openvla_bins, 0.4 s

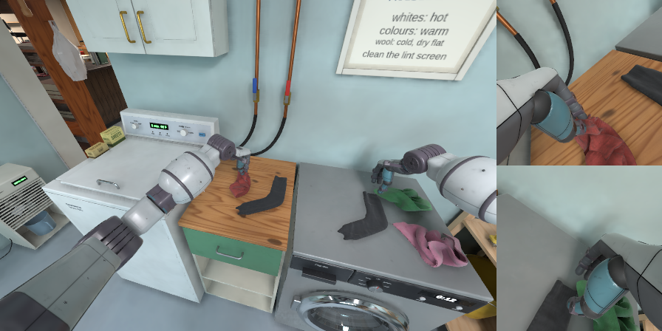R 578 86 857, -1 80 60, 22 -58 78, 47, tips 21 24 153, 30 91 154, 6 92 154. L -21 23 953, 5 72 69, -45 63 -63, 0, tips 19 -45 153, 29 -64 155, 6 -64 154. Base. Head 9 37. Camera 1520, 0 -80 -61

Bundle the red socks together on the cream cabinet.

128 128 128 128 128 128 100 128 128 128 128 128 128 128 128 128 116 135 111 145 154 135 0 128 128 128 128 128 128 128 128 128 128 128 128 128 128
